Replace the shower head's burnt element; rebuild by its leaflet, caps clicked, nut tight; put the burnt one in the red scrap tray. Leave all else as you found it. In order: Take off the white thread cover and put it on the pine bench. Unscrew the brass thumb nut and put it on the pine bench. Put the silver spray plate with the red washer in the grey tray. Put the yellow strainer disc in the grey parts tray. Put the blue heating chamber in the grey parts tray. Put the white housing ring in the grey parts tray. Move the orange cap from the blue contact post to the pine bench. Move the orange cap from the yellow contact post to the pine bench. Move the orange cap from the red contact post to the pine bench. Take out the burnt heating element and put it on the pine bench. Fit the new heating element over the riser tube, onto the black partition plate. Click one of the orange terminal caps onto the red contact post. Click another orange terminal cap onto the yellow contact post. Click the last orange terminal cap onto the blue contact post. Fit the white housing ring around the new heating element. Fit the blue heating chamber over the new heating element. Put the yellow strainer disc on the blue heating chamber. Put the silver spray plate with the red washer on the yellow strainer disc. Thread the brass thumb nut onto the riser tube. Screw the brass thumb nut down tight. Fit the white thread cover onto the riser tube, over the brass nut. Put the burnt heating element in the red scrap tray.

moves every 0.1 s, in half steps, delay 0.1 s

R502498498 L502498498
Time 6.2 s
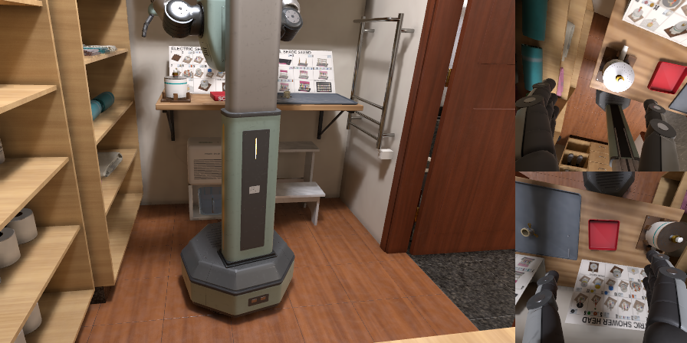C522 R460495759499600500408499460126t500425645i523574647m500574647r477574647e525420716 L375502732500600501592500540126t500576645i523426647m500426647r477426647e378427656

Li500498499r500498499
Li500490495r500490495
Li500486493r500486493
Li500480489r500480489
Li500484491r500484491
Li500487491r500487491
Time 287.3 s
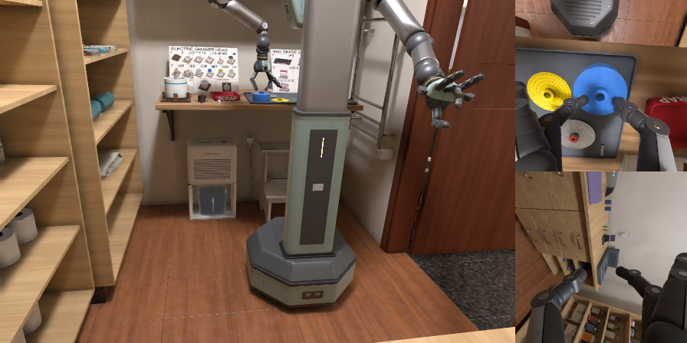C522 R629541471488530405510406469043t500469645i523602629m500530647r477602629e660503610 L509567743500600500401500485037t500528645i523398629m500474647r477400631e453458714

L500516498t500495500m500505500
L500504500t500495500m500505500
Lm500501500
Lt500495500m500499500
Lt500496500
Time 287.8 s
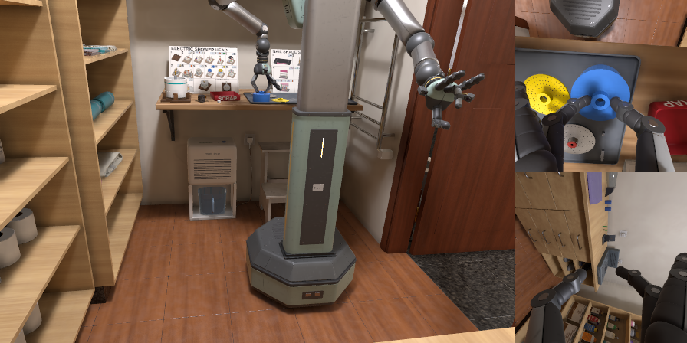C522 R629541471488530405510406469043t500469645i523602629m500530647r477602629e660503610 L509570743500600500401500485026t500522645i523398629m500478647r477400632e453460714

Lt500495500
Lt500498500m500505499
Lt500494498i500504503m500514496r500500499
Lt500490496i500506505m500521493r500503503
Lt500489495i500506505m500521492r500506505
L498496500t500488495i500506505m500521492r500506505
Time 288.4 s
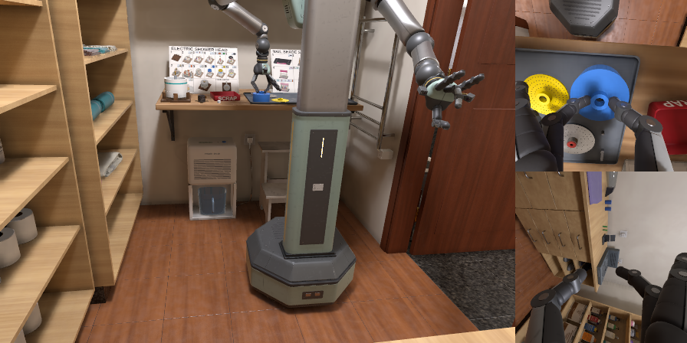C522 R629541471488530405510406469043t500469645i523602629m500530647r477602629e660503610 L509570743500600500401500485023t500519645i523400631m500479647r477402634e453460714

L492476499t500490496i500506505m500517494r500506504e490480497
L480454500t500494498i500507505m500511497r500505504e477462489
L448440496t500495499i500507504m500509498
L412436492t500493498i500507504m500511497r500505503
L393438489t500492498i500507504m500514496r500503502
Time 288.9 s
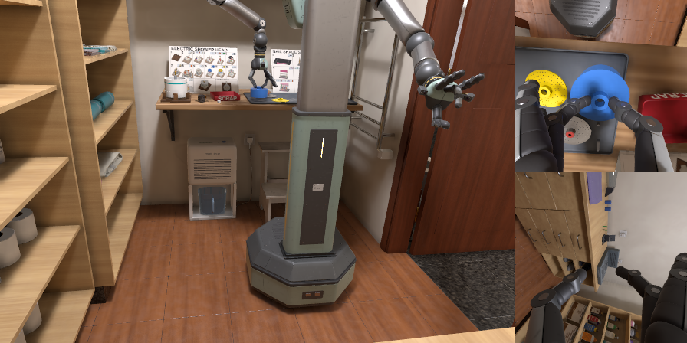C522 R629541471488530405510406469043t500469645i523602629m500530647r477602629e660503610 L503562743500600500401500485023t500519645i523410639m500479647r477410639e448454711

L387440489t500490497i500507504m500516495
L389444489t500489496i500507504m500517494r500502501
L388448491t500488495m500519493e449468421
L388452491t500487495i500504502m500520492e459470425
L384452490r500502501
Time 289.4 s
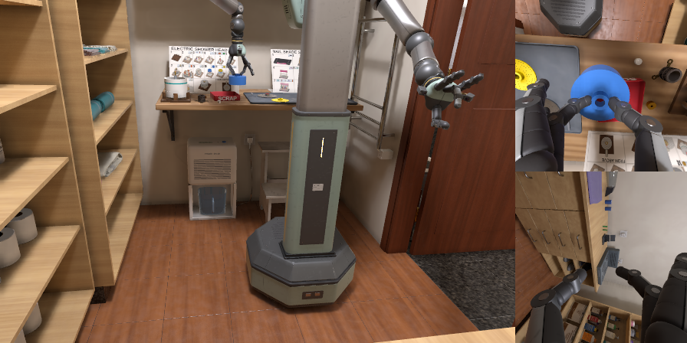C522 R628541471488530405510406469043t500469645i523602629m500530647r477602629e660503610 L472546740501600500401501485022t500519645i523419644m500479647r477414642e430444689

L382452490r500503501
L382456490
L380460492i500501500r500503501
L382464490500500502500r500504502
L382466490e492490467
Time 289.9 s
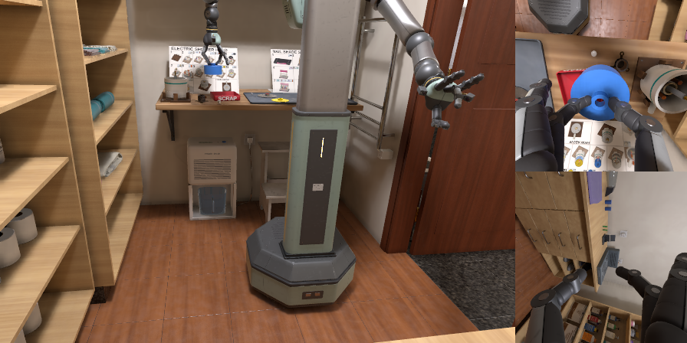C522 R628541471488530405510406469043t500469645i523602629m500530647r477602629e660503610 L439534737501600500401501485022t500519645i523422645m500480646r477418643e422440671

L380470492e496488481
L380480492
L380492490
L390518491
L410542493
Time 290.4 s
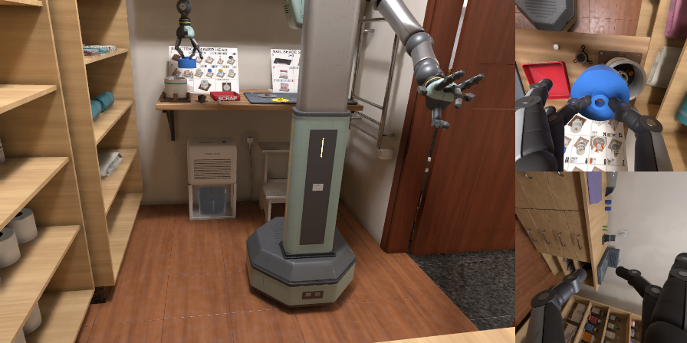C522 R628541471488530405510406469043t500469645i523602629m500530647r477602629e660503610 L405528734501600500401501485022t500519645i523422645m500480646r477421645e421439667

L446552496
L482548500
L500528500
L504508498
hold
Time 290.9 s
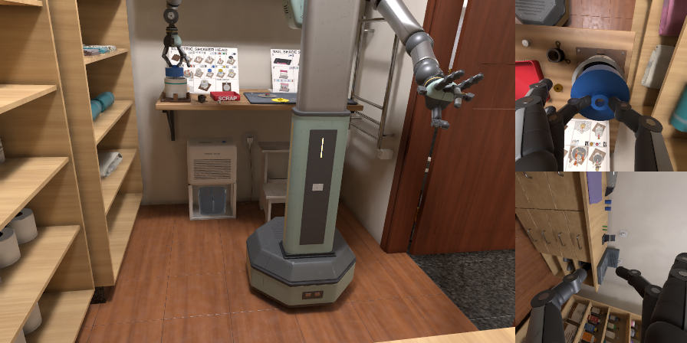C522 R628541471488530405510406469043t500469645i523602629m500530647r477602629e660503610 L392539734501600499401501485022t500519645i523422645m500480646r477421645e423443672

hold
hold
hold
L504498502
hold
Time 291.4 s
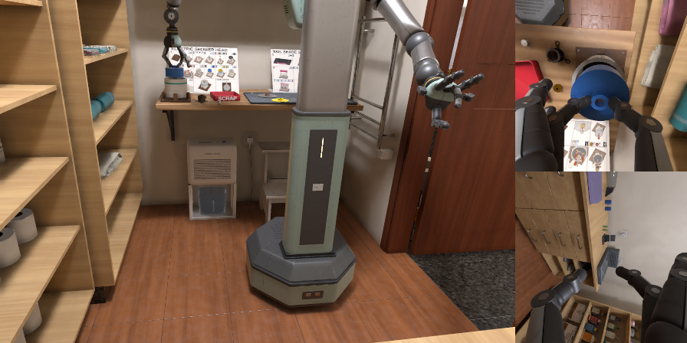C522 R628541471488530405510406469043t500469645i523602629m500530647r477602629e660503610 L392539733500600500401500485022t500519645i523422645m500480646r477421645e422443672

hold
hold
L504508500
L506518501
L504528500
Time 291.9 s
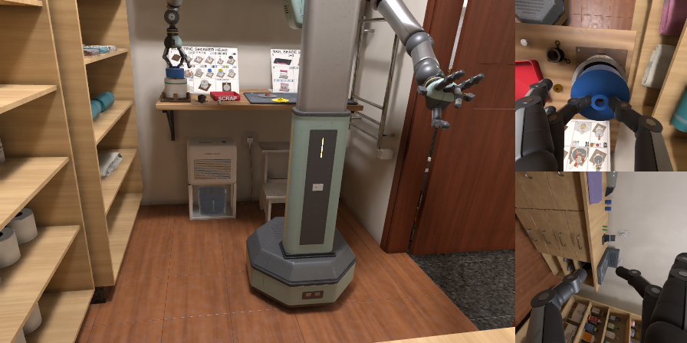C522 R628541471488530405510406469043t500469645i523602629m500530647r477602629e660503610 L393541734500600500401500485022t500519645i523422645m500480646r477421645e423443672

L504534500502500500500
L502536498
L502536500
L502536500e502508514
L504536500t500491497m500515495r500501500
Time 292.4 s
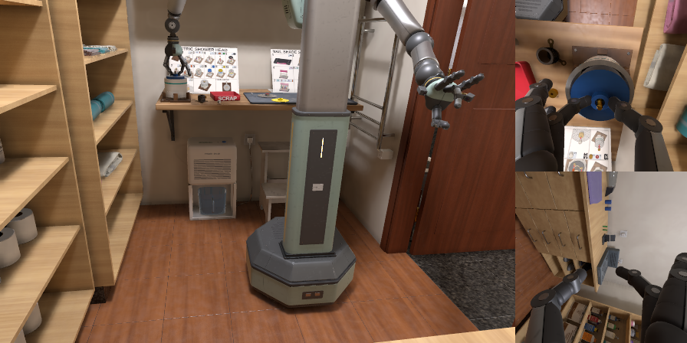C522 R628541471488530405510406469043t500469645i523602629m500530647r477602629e660503610 L393551734500600500401500485022t500519645i523422645m500480646r477421645e423447674

L502534502t500497499m500505499
L502534500t500501500m500499500r500499500
L502520498r500499500
L502506498t500501500
Lt500501500m500499500
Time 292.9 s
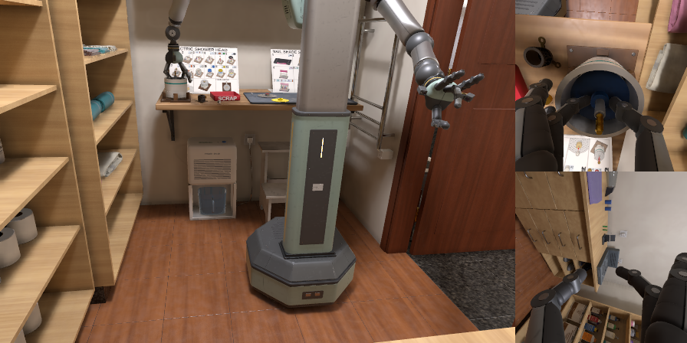C522 R628541471488530405510406469043t500469645i523602629m500530647r477602629e660503610 L393559734500600500401500485025t500520645i523422645m500477647r477421645e424450677

Lt500503500m500497500
Lt500508500i500492496m500494500r500492496
Lt500510500i500484491r500487492
Lt500510500i500483490m500495500r500483489
Lt500508500i500484490m500496500r500485489
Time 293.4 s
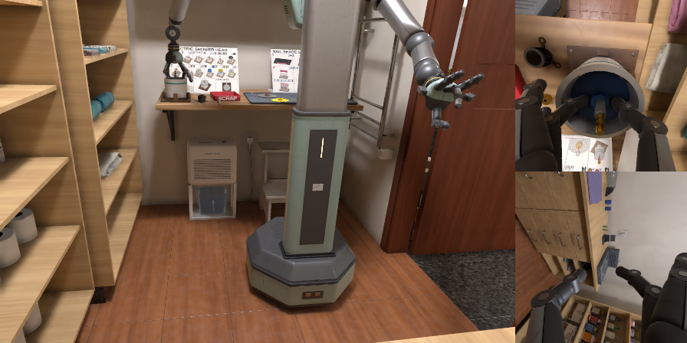C522 R628541471488530405510406469043t500469645i523602629m500530647r477602629e660503610 L393559734500600500401500485036t500527645i523413640m500473647r477413641e424450677

L502494500i500490492r500489491
L502476502t500502500i500492493m500499500r500492494
L502454502t500497500i500496497m500506499r500496497
L502442500t500491499i500502502m500514497r500502502
L504438500t500498500i500499499m500502500r500499500
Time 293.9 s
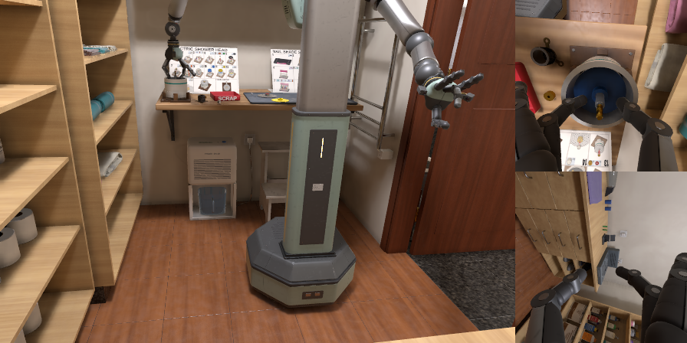C522 R628541471488530405510406469043t500469645i523602629m500530647r477602629e660503610 L393551734500600501401500485037t500530645i523398630m500475646r477399630e423447674

L512440503t500497500m500502500r500499499
L527448507t500501501m500494502
L563468510m500496501
L599486516r500497497
L617500518e500496496
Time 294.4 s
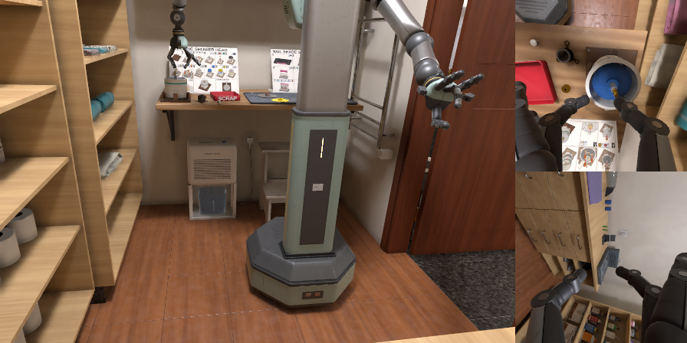C522 R628541471488530405510406469043t500469645i523602629m500530647r477602629e660503610 L403540735500600501401500485037t500529645i523398629m500474647r477400632e422443670

L621508518e505494511
L618510520
L620514520
L619516518
L619516518
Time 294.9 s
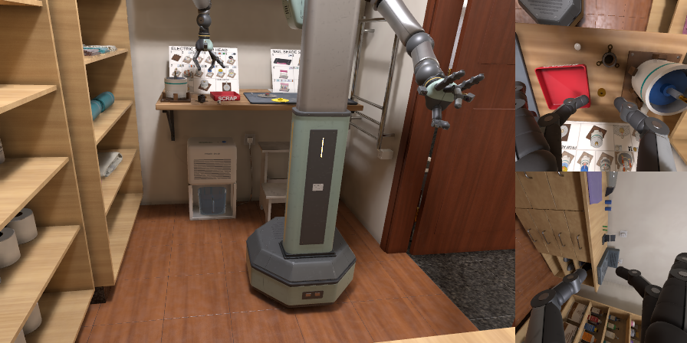C522 R628541471488530405510406469043t500469645i523602629m500530647r477602629e660503610 L435543740500600501401500485038t500529645i523398629m500473647r477399631e423443673

L619518518
L619518518e525504561
L617520518e530504570
L617522518
L615522518
